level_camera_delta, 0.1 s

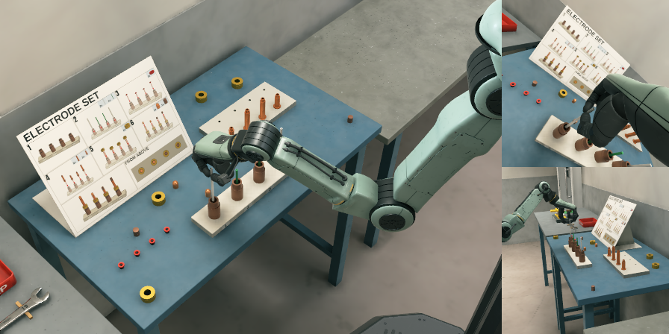R -94 1239 1102, -6 99 9, -73 -11 68, 0, tips 22 44 128, 25 64 130, 8 54 76, -14 51 68. Base. Camera 1402, 0 74 68, 100 0 0

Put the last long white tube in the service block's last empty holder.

R500520500t501504498i501497498m500500500r500500500 B500500500
